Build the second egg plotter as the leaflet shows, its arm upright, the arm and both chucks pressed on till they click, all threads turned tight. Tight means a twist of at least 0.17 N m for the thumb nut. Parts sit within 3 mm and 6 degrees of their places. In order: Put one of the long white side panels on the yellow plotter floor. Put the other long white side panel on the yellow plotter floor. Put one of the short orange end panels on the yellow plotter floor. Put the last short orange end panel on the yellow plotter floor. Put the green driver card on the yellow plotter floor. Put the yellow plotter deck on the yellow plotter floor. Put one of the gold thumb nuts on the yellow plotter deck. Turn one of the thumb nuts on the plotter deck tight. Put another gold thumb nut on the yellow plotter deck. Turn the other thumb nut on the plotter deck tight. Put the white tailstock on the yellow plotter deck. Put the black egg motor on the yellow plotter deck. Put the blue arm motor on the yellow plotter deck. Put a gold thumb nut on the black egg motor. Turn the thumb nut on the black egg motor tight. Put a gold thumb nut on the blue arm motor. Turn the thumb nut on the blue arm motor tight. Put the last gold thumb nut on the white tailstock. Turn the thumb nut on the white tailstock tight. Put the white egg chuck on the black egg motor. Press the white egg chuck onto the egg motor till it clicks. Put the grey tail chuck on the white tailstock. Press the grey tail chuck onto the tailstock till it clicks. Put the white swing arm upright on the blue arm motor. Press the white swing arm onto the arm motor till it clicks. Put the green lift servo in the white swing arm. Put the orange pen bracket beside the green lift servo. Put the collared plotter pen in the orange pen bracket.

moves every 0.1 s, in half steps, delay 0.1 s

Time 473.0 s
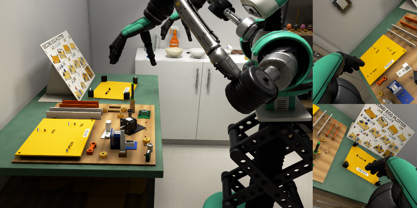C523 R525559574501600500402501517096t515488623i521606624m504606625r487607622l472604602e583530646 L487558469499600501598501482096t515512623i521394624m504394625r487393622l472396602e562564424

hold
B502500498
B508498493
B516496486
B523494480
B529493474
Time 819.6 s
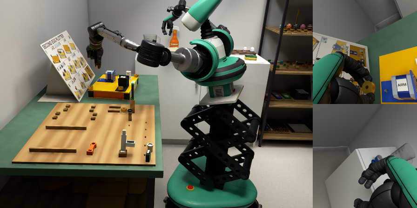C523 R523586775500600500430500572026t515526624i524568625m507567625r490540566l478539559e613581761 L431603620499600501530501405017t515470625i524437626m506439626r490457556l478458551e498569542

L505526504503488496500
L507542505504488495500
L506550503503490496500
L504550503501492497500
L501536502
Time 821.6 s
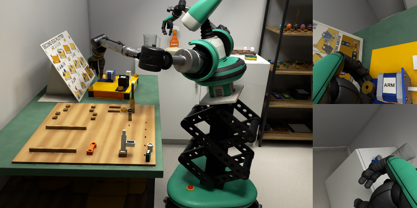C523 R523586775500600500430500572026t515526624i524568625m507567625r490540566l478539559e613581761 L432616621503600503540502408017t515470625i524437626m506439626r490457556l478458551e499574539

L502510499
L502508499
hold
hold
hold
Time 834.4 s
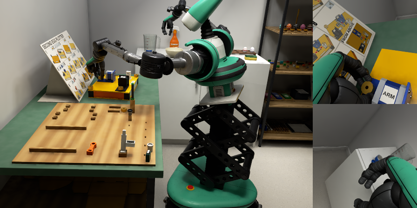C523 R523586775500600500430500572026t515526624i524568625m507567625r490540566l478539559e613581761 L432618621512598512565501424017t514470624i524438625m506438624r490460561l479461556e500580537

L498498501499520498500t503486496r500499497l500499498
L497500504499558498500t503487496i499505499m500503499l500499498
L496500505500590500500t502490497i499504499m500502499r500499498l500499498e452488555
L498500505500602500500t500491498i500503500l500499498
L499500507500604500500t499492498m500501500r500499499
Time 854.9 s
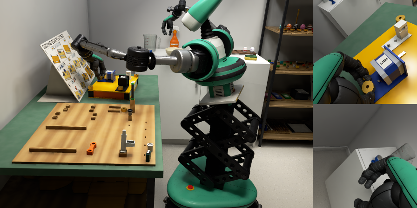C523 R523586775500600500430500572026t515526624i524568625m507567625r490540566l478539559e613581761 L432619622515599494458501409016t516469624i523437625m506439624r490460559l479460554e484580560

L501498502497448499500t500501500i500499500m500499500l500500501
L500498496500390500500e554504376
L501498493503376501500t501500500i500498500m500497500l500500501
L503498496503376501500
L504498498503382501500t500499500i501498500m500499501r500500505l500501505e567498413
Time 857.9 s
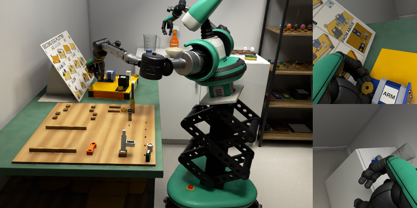C523 R523586775500600500430500572026t515526624i524568625m507567625r490540566l478539559e613581761 L432619622513598513566501425017t514470624i523438625m506439624r491460561l479461556e500581537

L498498501500504500500t502487496i499504499m500503499l500500498
L496500502498530501500t502488497i499503499m500502499r500499497l500499498e487490514
L497502504498566501500t502489497l500499498
L498500505498594501500i500503499
L498502505499604498500r499499499l500499498
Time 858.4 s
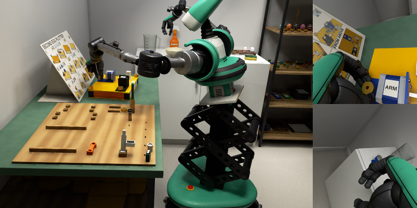C523 R523585775500600500430500572026t515526624i524568625m507567625r490540566l478539559e613581761 L432619622515599508542501409017t515471624i523438625m506439624r491459557l479460552e497580540

L498500505499604498500i500504499
L501500506502604499500t500488497r499499499l500499499e439494603
L501500506502604499500i499505498m500503499r500499499
L503500505500602500500t499489497i499505499
L502500504500542500500t499495499i499502500m500501500
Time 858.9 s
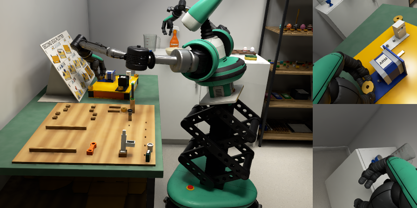C523 R523586775500600500430500572026t515526624i524568625m507567625r490540566l478539559e613581761 L432619622515599493457501410017t516470624i524437625m506438624r490458556l478458551e483579561

L500500500500458500500t500501500i500500501m500500499r500501501e518498452
L498498496500396500500t500501500i500498500m500498500
L499498494502376499500t500502500i500499499m500497500
L502498495502376499500i500498499e570500388
L503498496503380501500t501501500
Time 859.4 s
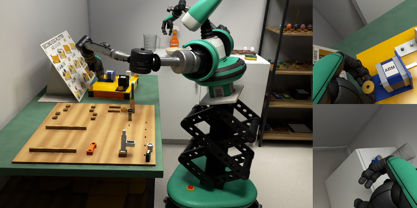C523 R523586775500600500430500572026t515526624i524568625m507567625r490540566l478539559e613581761 L432619622517599501509500400021t515473625i524436625m506437624r490459557l478458551e488580552

L504496500503402501500t500497499m501498501r500501509l501503509
L502498499503436501500t500490498i499503500m500501500r500501508l501502508
L500500500501468502500t501484496i499506499m500504499r500500504l500501504
Lt502481495i499508498m500507498r500500497l500500498
L499500503500504500500r500500497l501500497
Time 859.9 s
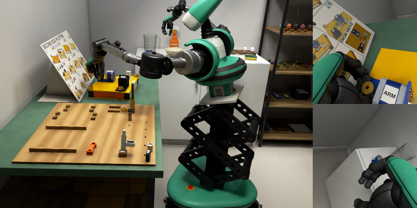C523 R523586775500600500430500572026t515526624i524568625m507567625r490540566l478539559e613580761 L432619621512598512565501424018t514471624i523437625m506438624r490459563l479461558e500580537

L497500504500516500500t502483495r500500497l501499498
L497500504500540500500r500500497l501499498
L498500505499574498500l500499498
L497500506499602498500r500499497l500500498
L499500507500618500500i499506498l500500498
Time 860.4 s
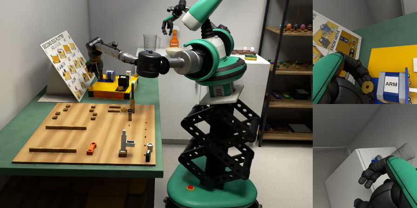C523 R523585775500600500430500572026t515526624i524568625m507567625r490540566l478539559e613580761 L432619621516598506535500406016t515469624i523437624m506439624r490460559l479460554e496580541

L500500509500626500500
L502500508500630500500e432492640
L504500507502602499500t500490497i499505499m500502499l500499499e454490615
L502498504502514499500t500498500i500501500m500501500l500500501e491492518
L500498500499428498500t500501500i500499500m500499500l500500501
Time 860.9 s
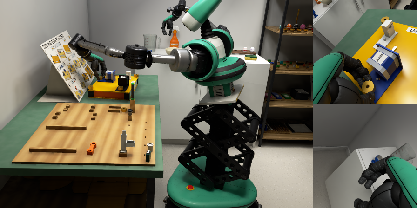C523 R523586775500600500430500572026t515526624i524568625m507567625r490540566l478539559e613581761 L432619622514599491446500416017t516470624i523437625m506439624r490459557l479459552e481579568

L502498495500382500500t499501500i500498500m500498500
L503498494502376499500i500498500m500498500
L503498496503378501500e573500394
L501498497503388501500t500497500i500501501m500500502r500501509l501501507
L502498499503418501500t500499500i500503501
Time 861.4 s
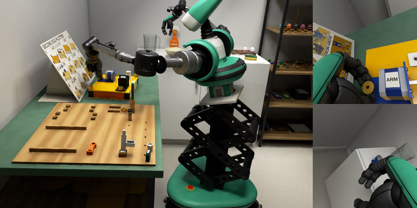C523 R523586775500600500430500572026t515526624i524568625m507567625r490540566l478539559e613581761 L432619622516599506539500408022t515472624i524434625m506437624r490459557l478460553e493580544

L503498501503452501500t501498500i500499500m500498501
L501500502t502491498i500501499m500501499r500500501l500500501
L500500500500498500500t501496500i500501500m500501500r500500501l500500501
L498500501500510500500t501496499
L498500501500524500500t501496499
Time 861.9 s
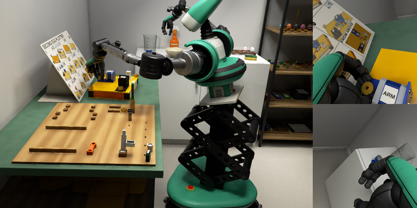C523 R523586775500600500430500572026t515526624i524568625m507567625r490540566l478539559e613581761 L432619622513598512564501423020t515472625i524436625m507437625r490460566l479461560e500580537

L496502502497556499500t501495499i500501500
L497500504497588499500t500494499
L498500505500612500500t499494499e438492580
L498500505502622499500l500500499
L499500507500628500500t498494499
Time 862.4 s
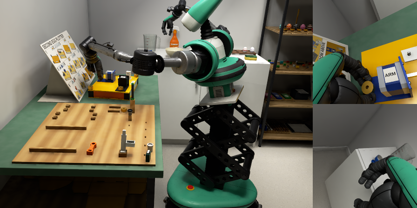C523 R523586775500600500430500572026t515526624i524568625m507567625r490540566l478539559e613581761 L432619622517599501505500400019t517471625i524437626m506437625r490460566l479461560e491580547

L502500508500626500500t498495499i500500499m500499500
L505500504501560497500t498499499i500497499m500495500e474496570
L503500501501466497500t498500499m500494500
L501498493500398500500m500493500
L501498493500376500500t500499499e566502372
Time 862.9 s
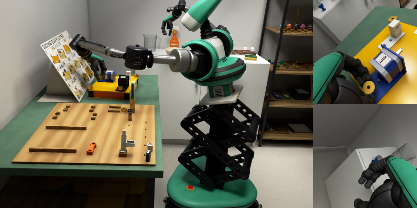C523 R523586775500600500430500572026t515526624i524568625m507567625r490540566l478539559e613581761 L432619622516599495466500406023t513472624i524433625m506434625r490460566l479461559e482579564

L502498495502376499500
L504498498503380501500t502500500m500501501
L502498499503402501500t501501500i500503500m500504500
L503496501503436501500m500504500
L501498502501466502500t502500501i500503501m500505500
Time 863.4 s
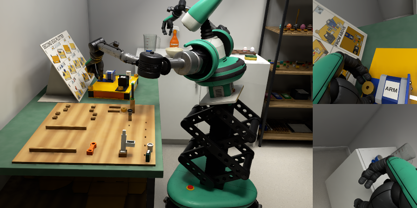C523 R523586775500600500430500572026t515526624i524568625m507567625r490540566l478539559e613581761 L432619622514598511558501418025t513473624i524434625m506433625r490460566l479461559e498580539

Lt502499500i500499500m499500500
Lt502493498i499501499m500502499r500500498l500500499
Lt501486496i499504498m500504498r500500497l500500497
Lt502482495i499506498m500506497l501500497
Lm500505498r500500497
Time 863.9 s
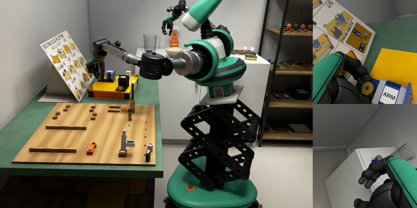C523 R523586775500600500430500572026t515526624i524568625m507567625r490540566l478539559e613581761 L432619622512598512565501424019t515471624i523437624m506437624r490460564l479461558e500581537

L498498501i500505499r500500497l501499498
L498498501500524500500t501485496m500504499l500500498e491492509
L498500501499562498500r500500497l500500498
L497500504500592500500r500500497l500500498
L498500505500602500500t500485496i499507499m500507498l500499498
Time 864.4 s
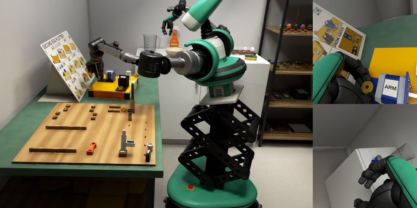C523 R523585775500600500430500572026t515526624i524568625m507567625r490540566l478539559e613581761 L432619621515598508543500410017t516469624i524437624m506437624r491460560l479460554e498580539

L500500504500604500500r499499497l500499498e439496586
L501500506500604500500i499507498l500499498
L503500505500604500500
L503500505500604500500t500488496i499505498m499505498r500499499
L501500502499550498500t500494498i499502499m500502499e476496562
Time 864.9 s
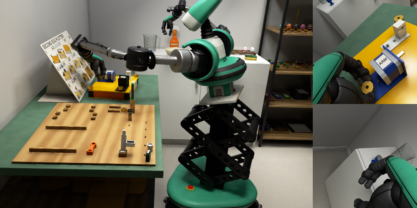C523 R523586775500600500430500572026t515526624i524568625m507567625r490540566l478539559e613580761 L432619622515599494458500409017t516470624i524438625m507438624r490459557l479459552e484579560

L500500500499464498500t501500500i500500501m501500500r500500501l500500501
L500498496500398500500t499500500i500499501m501498501
L501498493500376500500t500501500i500498500m500497500e569502369
L501498493503376501500t500501500
L501500497503380501500t501501500i500498500
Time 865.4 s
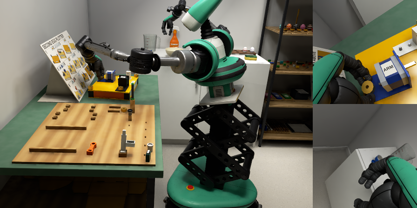C523 R523585775500600500430500572026t515526624i524568625m507567625r490540566l478539559e613581761 L432619621517599500507499400021t515472624i524436625m507436624r490459558l478459552e488580552

L502498499503398501500t500497500i499501500m500500501r500501508l501502507e558500431
L502496499503432501500t500491498i499505499m500503500r500501506l501502506
L500496500503464501500t501484496i499508498m499506498r500500502l501500502
L500500500500488500500t502482495i499508498m499507498r500500497l501500498
L498498501500502500500r500500497
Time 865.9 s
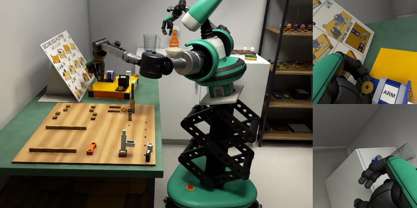C523 R523586775500600500430500572026t515526624i524568625m507567625r490540566l478539559e613581761 L432619621513598512565501424017t514470624i524437625m506438624r490460563l479460557e500580537

L499498503500514500500i499508498r500500497l500500498
L499500503500536500500l500500498
L497500504498572501500t502486496i499506498m500502499r500499497l500500498
L498500505498600501500t502489496i499505498r500499497l500499498
L499500507500616500500t501491498i499505499m500501500l500499498
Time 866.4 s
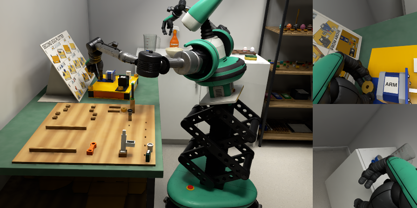C523 R523585775500600500430500572026t515526624i524568625m507567625r490540566l478539559e613581761 L432619621516599506536500407016t515469624i524437625m506439624r490459559l479461553e496580540

L501500506502624499500t501492498i499504499r500499498
L503500505500628500500t501490497i499506498l500499499
L505500504499606498500t500492498i499505499e453494620
L503500501499522498500t500498500i500502500m500501500r500500501
L499498498499434498500t500501500i500499500m500499500l500501501e531492430
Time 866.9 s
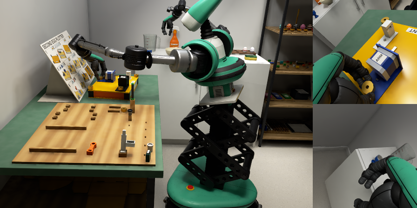C523 R523586775500600500430500572026t515526624i524568625m507567625r490540566l478539559e613581761 L432619622514599491445501417017t516470624i523437625m506439624r490458556l478459551e481580567

L501498493500384500500i500498500m500498500
L501498493500374500500t501501500i500497500m500497500
L502500495500376500500t501501500
L501498497501384502500t500497500i501500500m501499501r500501509l501501507
L502498499503414501500t500493498i500504499m500502499r500501508
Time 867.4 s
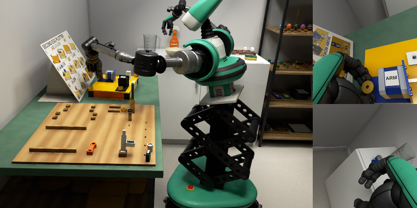C523 R523586775500600500430500572026t515526624i524568625m507567625r490540566l478539559e613580761 L432619621516598506536499407022t515472625i524434625m506436625r490459558l478460552e493580545

L502498499504448503500t501486496i499507498m500505498r500500504l501500503
L500498500501476502500t502481494i498508498m500508497r500500497l500499498
Lm500506498r500500497l501500497
L499498503500498500500r500500497l501500498
Lr500500497l500499498
